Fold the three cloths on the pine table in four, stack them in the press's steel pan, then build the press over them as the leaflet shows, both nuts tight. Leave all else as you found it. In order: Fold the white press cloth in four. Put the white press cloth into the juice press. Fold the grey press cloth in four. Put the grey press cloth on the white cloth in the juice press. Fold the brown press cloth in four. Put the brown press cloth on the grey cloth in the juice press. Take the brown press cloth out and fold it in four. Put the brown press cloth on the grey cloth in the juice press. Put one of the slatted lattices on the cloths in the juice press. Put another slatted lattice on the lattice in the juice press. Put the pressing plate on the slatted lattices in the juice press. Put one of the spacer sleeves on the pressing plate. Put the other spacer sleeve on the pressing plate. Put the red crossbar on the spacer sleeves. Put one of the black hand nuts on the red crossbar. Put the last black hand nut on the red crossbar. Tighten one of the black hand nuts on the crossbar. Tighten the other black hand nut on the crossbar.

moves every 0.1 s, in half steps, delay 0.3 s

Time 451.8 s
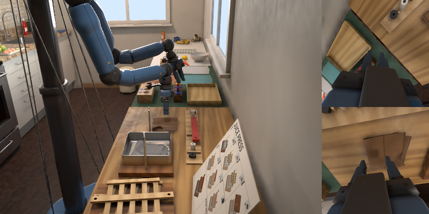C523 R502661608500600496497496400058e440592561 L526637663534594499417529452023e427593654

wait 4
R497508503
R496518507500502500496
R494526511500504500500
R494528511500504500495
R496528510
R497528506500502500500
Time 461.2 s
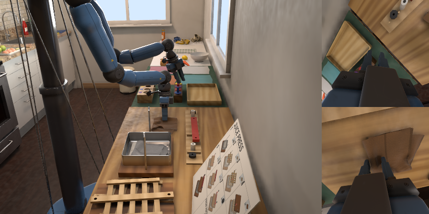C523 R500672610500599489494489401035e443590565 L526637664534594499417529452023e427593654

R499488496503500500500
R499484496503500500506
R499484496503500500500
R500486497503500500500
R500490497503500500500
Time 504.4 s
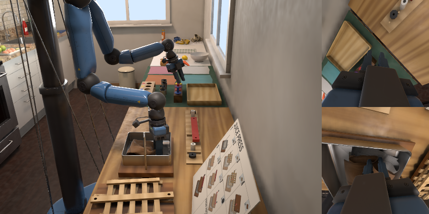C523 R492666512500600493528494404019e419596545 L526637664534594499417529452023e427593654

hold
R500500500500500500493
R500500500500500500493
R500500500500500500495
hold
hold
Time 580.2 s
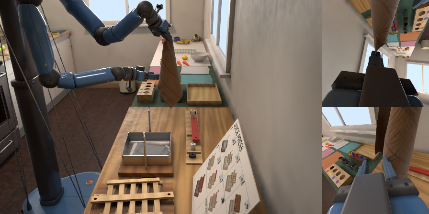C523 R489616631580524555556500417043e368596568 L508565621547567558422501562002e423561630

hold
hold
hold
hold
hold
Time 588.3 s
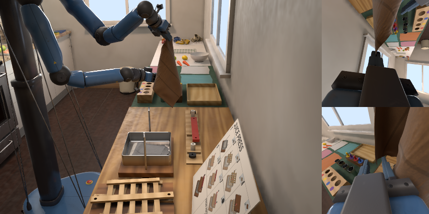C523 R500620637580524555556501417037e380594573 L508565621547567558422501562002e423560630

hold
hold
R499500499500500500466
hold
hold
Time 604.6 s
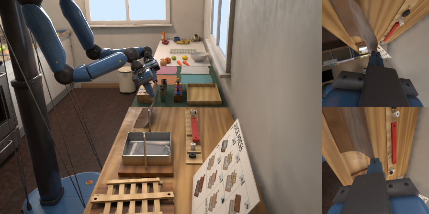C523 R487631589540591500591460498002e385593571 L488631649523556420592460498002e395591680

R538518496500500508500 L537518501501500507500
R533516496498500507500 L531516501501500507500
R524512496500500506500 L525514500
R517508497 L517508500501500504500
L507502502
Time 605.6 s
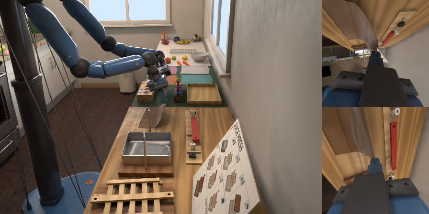C523 R500639589531595500595469498002e404586573 L502639649517558420595469498002e417579683

hold
hold
hold
hold
hold
hold
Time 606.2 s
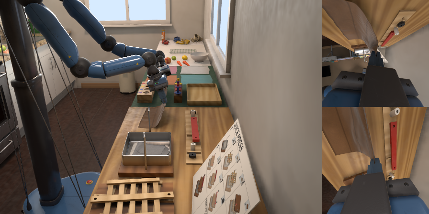C523 R501638589531595500595469498002e404586573 L502639649517558420595470498002e417579683

R500500500499500501500
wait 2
R500504500500502494500 L510504502504500496500
R501510501499506490500 L518508502507502493500
R503516503499508484500 L521512502509504489500
R503518503499510482500 L518516505510504487500
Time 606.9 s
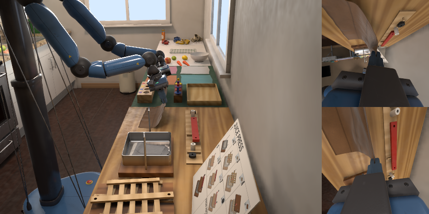C523 R501639589531595500595469498002e403587574 L502639649517558421595469498002e418579683

R501520504498510480500 L513518504513504485500
R497520506498510477500 L504518504514504483500
R480520505498506480500 L483520505510500485500
R462520504497502483500 L465518506504498487500
R450520503497502486500 L450520506503498489500
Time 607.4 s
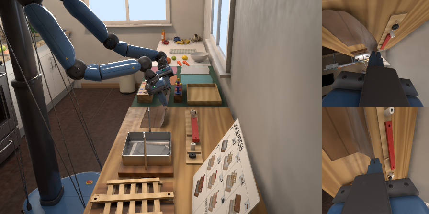C523 R502644590546589495588454491002e396590574 L507643650521564426591459490002e420578682

R446522505499500487500 L448520506503498489500
R448526506499500490500 L448526509503498492500
R449530505499500493500 L449530508503498492500
R452532505499500493500 L452532508503498492500
R453534506499500493500 L455534508502498493500
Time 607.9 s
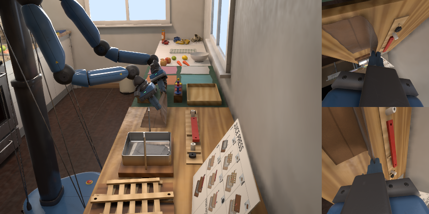C523 R490650592558581493581442490002e379595571 L496649651529564429585449489002e402588680

R455538505499500493500 L456536506503498494500
R456540503499502493500 L459536506503498494500
R459540504 L462538506503496494500
R465540504500500497500 L465540506
R473540501 L474538505503498497500
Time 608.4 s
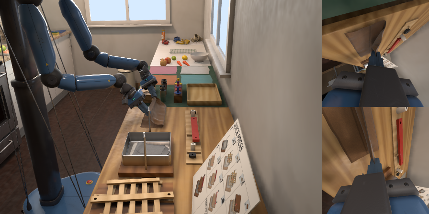C523 R477659593563577493576436490002e367596567 L483659653535564431582444489002e388593678

R482536501499500499500 L482536504
R487530501499500499500 L489530503
R492526500 L493522501
R493520498 L496516501
R496512499 L497512503
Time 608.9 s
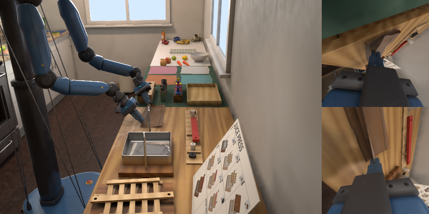C523 R470668594565575492575434490002e364596566 L475668654538564433581442490002e384594678

R499506499
hold
hold
hold
hold
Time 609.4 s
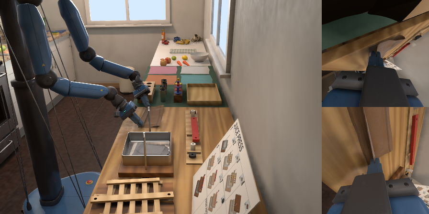C523 R469673594566575493574434491002e365596566 L474672654538564433581442490002e385594678

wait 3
R500498497500500500510 L499500501501500499510
R499496499500502500511 L499498501501500499511
R499496499499502501500
R499496499499500501516 L499498501500500500516
R497496500 L496498501
R493496501 L493498504
R482488501 L484490515
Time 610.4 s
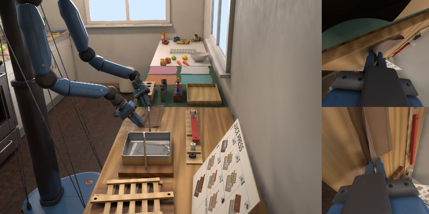C523 R468672594565575492575434490018e364596566 L474672654538564433580441490018e385594678

R470478504 L477484525
R472476505503504503500 L480480522501498501500
R480480502506508506504 L487476515503498503500
R490484498511514509500 L493474507504498504500
R497486497517520512508 L499472501506498506503
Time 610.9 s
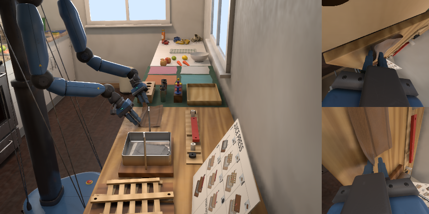C523 R464669595565576492575435490018e360596564 L470669658538564433580442490018e381595678

R501488496518524513500 L500470497506498506500
R501488496518524513503 L503468497506496506504
R501488496518524513500 L501464496506496506500
R501488496520524514503 L499462496506496506500
R500488497520524514500 L500464497507496504500
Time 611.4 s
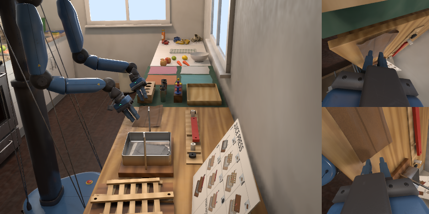C523 R462665594556583492577445469029e360596564 L469662659537569437583446489022e375596676

R501490496518524513504 L501466496507498504500
R503494497517524514500 L501470496507498507500
R504496499517524514500 L501474499506498506503
R503496497514526512500 L503476497510506499500
R503496497508528511500 L501478496513514493500
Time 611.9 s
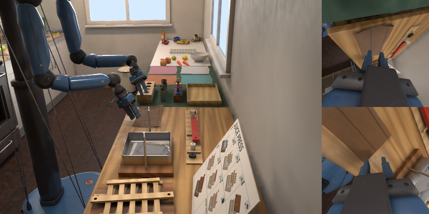C523 R462662593541591497572465440036e364596566 L469651658534575444587452489022e372596675

R503496497507530513500 L503480497514518489500
R503498497507532513503 L503480497514520486504
R503498497507530510500 L503480497513520488500
R504498499507530510504 L506480497514520489500
R504498499505530511500 L506482497516520488500
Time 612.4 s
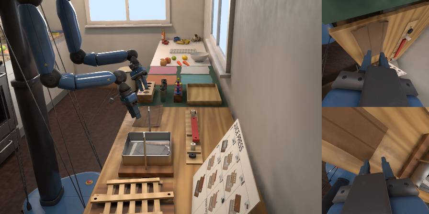C523 R463661593529596496556480419036e371596568 L470645658533579449581448472026e372596675

R504498499505530511500 L507482496516520488500
R504498499505532511500 L507484496514520489500
R506496500505532511500 L509484497514520489503
R506498500505530511500 L509486497514520489500
R506498500507530510503 L509484497516520488500
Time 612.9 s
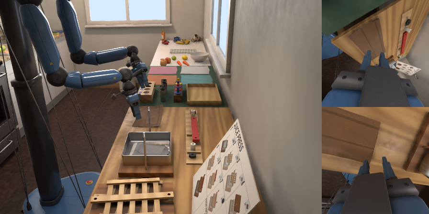C523 R464661592519598495534489407040e376595570 L472641657533582454569446452026e373596674

R504498499507530510500 L509486497516520488500
R506498500505530511500 L507490496514520489504
R506500500505526511500 L509492497513518490500
R506500500506524509500 L509492497510516490500
R504498501506518506500 L506494497509512492500
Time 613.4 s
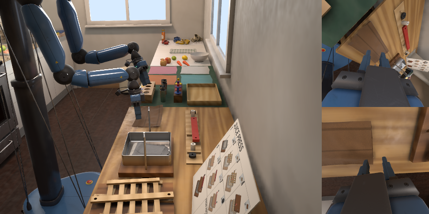C523 R466660592507600497505496400043e384594572 L474637656534585460551447432030e375596674

R503498500503512506500 L504496499506508494500
L501498499503504497500
R500500500500502500500
hold
hold
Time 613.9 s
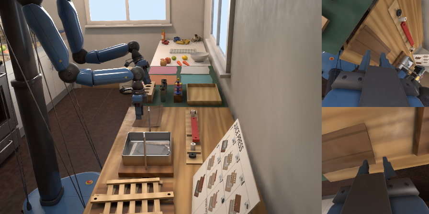C523 R467660592500600500488500401043e390592572 L476635655535586463539450422030e376595674

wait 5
R490508507
R480518511503496500500
R471528514503494500500
R469532516503494500497
R473534515503494500500
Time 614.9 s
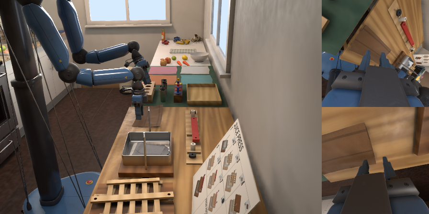C523 R466661593500600500487500401043e389592572 L476635655536586463539450423030e376595674

R480534514501494499500
R487532510501496499500
R491528506
R494524503
R499520501
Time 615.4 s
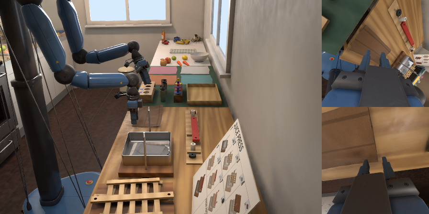C523 R459670597500600502493502400040e385593572 L476635655536586463539450423030e376596674

R500512500
R499508501500500500492
R499504504
R498504507500500500484
R500504508
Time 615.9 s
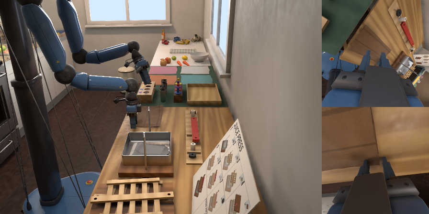C523 R458676598501600503494503400040e385593573 L476635655536586463539450423030e376596674

R500504508499500501490
R500504508499500501490
R500504508500500500493
R498504510500500500493
R497504511
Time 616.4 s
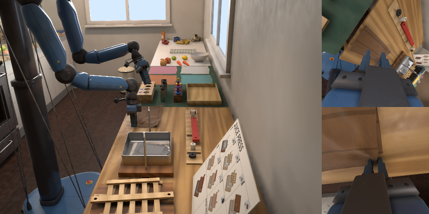C523 R458676600501600503494503400014e386593573 L476635655536586463539450423030e376595674

R498504507500500500495
hold
hold
hold
R500494500
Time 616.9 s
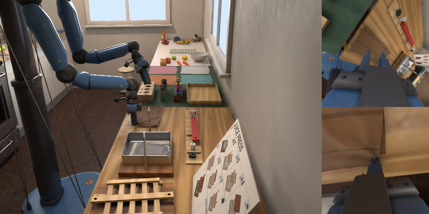C523 R458676602501600503494503400002e386593574 L476635655536586463539450423030e376595674

R501484501
R504478501
R506476500
R514484497
R527492496
R535496496
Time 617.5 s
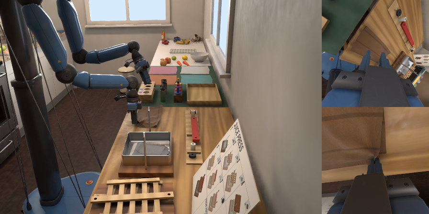C523 R459673602501600503494503400002e386593574 L476635655536586463539450423030e376596674

R535498496
R524504496
R510512499
R503516500
R500514500
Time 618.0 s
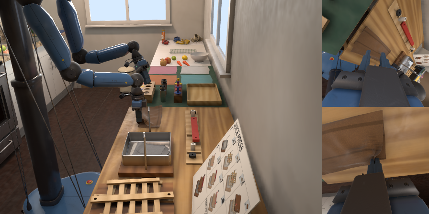C523 R466671601501600503494503400002e392591575 L476635655536586463539450423030e376596674

R500508500
hold
hold
hold
hold
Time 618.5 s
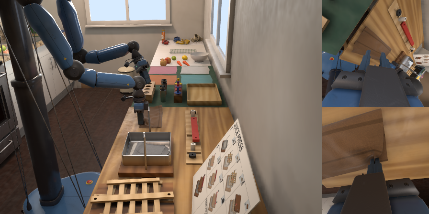C523 R467674601501600503494503400002e395590576 L476635655536586463539450423030e376596674

hold
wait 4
R499498496499498501510
R499496493496500501518
R500494492
R502496490497500500524
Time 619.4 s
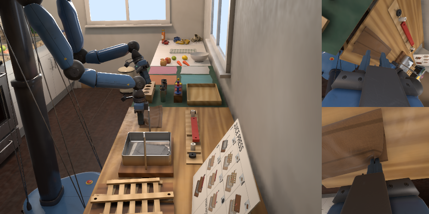C523 R467674601501600503494503400002e395590576 L476635655536586463539450423030e376596674

R500496489
R499496490500500500514
R499498490
R499498490
R499498493
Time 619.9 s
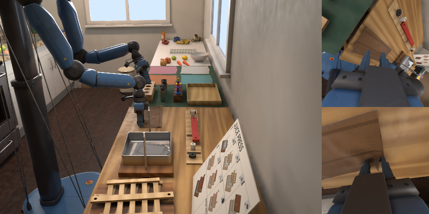C523 R467673599500600500494500400034e395590576 L476635655536586463539450423030e376596674

hold
hold
R500500500
hold
hold
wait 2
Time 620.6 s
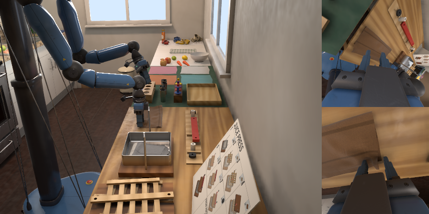C523 R467673597500600500494500400048e394590575 L476635655536586463539450423030e376596674

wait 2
R499508501504500499504
R497516503507500499500
R496516501506500500500
R499512501
R500506500
R500504500500500500492
R500504503
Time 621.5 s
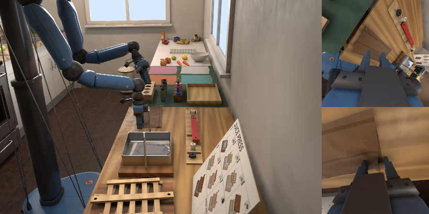C523 R467676597501600504494504400052e394590574 L476635655536586463539450423030e376596674

R501504507503500500484
R501504510
R501504513503500500475
R501504513503500500500
R498504510503500500490
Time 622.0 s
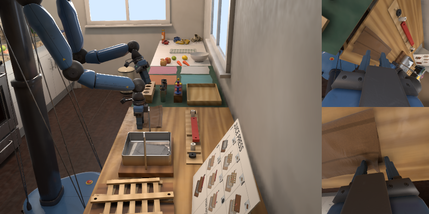C523 R467676597500600505494505400046e394590574 L476635655536586463539450422030e376595674

R498504510504500499490
R498504507506500500493
R500504508506500500500 L500500500
R500504508506500500493
R498504507508500500493
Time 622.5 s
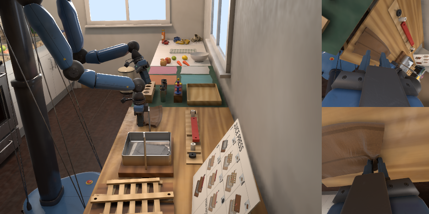C523 R467676601501600509494509401013e395590575 L476635656536586463539450423030e376596674

R500504506508500500500
R499504504
hold
hold
R499496501
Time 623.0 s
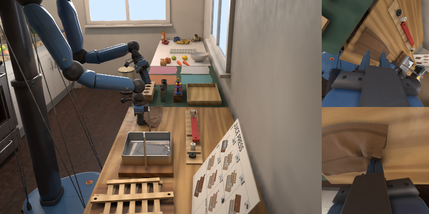C523 R467676602501599515494515401004e394590574 L476635656536586463539450423030e376596674

R499488504497500500500
R500476506494500500500
R501466504493500501500
R503462506493500501500
R501464507493500501500
R500472506494500500500
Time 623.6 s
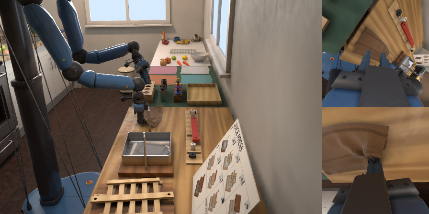C523 R467673603501599513494513401004e393591574 L476636656536586463539450423030e376596674

R501482501
R500492500
hold
hold
hold
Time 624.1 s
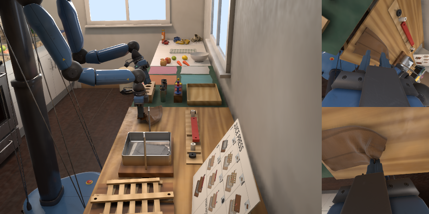C523 R468665604501600507494507400004e393591575 L476635656536586463539450423030e376596674

hold
hold
hold
R500498500
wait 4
R501492507500496500500 L501494507503508497500
R503482511499490499500 L501490513503514494503
R504472516499488499500 L504486518504520493500
R505468520499486499500 L505484523506524492505
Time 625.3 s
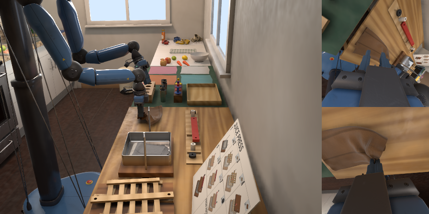C523 R468664604501600507494507400004e393591575 L476635656535586463538450422030e376596674

R505464523497482497500 L505482526504528490500
R505462523497482497500 L504480524506530489500
R507460519497482497500 L504480521507530490500
R507460516499480499500 L505480520506530489503
R505460514499480499500 L504482518506530489500
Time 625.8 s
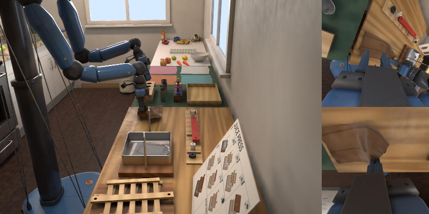C523 R469655610502600506510505401004e394590578 L477631662534585458512452413035e379595675

R505460511497482497500 L504482513506530489500
R506462509497482497500 L504482507507530490500
R504462504497480497500 L504482504506530489504
R506460500496476496500 L504480501504530487500
R507460499494472494500 L504480499503528486500
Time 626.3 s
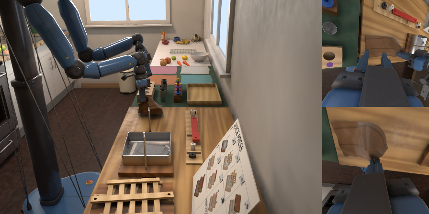C523 R471645614504600504526503404004e395589579 L478626666530584455485457411038e384594677

R506460500494470494500 L506480497502528484500
R504460499496470493500 L504480499502530484504
R506460497496472493500 L504480499503530486500
R506462497494472494500 L504480496503528486500
R507462499494470494500 L506482497502528484500
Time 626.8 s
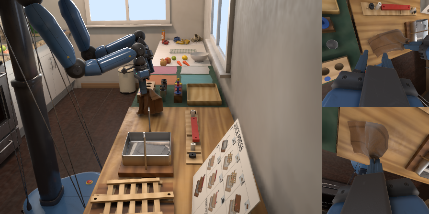C523 R472634614508600501550497413003e396589580 L480621666528582449455465418046e388593679

R507462496494470494500 L504484499502530484504
R507462496496472493500 L501486499503530486500
R506464497494472491500 L501486496503530486500
R504466496493470493500 L501486496502528484500
R504468493493470493500 L500490494500528483504
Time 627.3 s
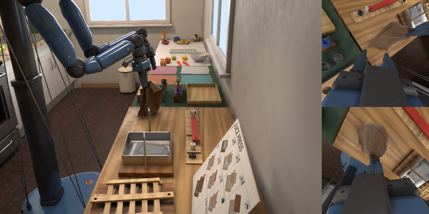C523 R474622613515599500573489433003e397589581 L481615666523579444427476436050e393592680

R507468490492470491500 L500490494499528484500
R506468489492470491500 L500490492500528483500
R506468486492470491500 L500490489500528483500
R506470483492470491500 L499492484502528484504
R506472480492468491500 L499494484502528484500
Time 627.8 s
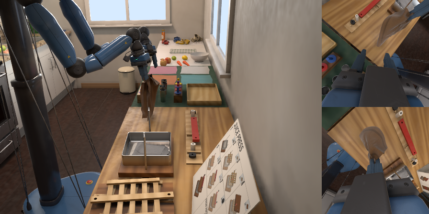C523 R476614611522598499587480455003e397588581 L481613665520576439411488457054e395591681

R506472480492470491500 L499494482500528483500
R506474483492474491500 L497494483499526484500
R505478485493476493500 L499496487500522489500
R503484486494482494500 L499498490502516490500
R502490490496488496500 L499498493500512492503
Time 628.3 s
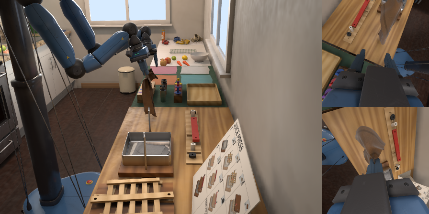C523 R478606607531595499594470484003e396589580 L481611660515574435402504482058e398590681

R501494496 L499498496
R500498500500498500500
hold
L500500500500500500503
hold
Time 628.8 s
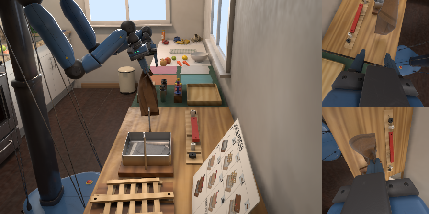C523 R479603604534594500594466497003e395589579 L481610658512574433401511494058e399589681

R499498499
hold
hold
R500500500
hold
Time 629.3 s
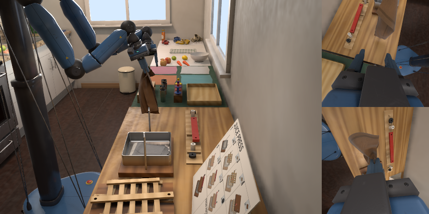C523 R478603604534594500594466497003e395589578 L481610658512574433401511494061e399589681

hold
hold
hold
hold
hold
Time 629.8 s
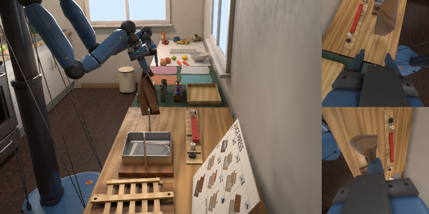C523 R479603604534594500594466497003e395589578 L481610658512574433401511494061e399589681

hold
hold
hold
hold
hold
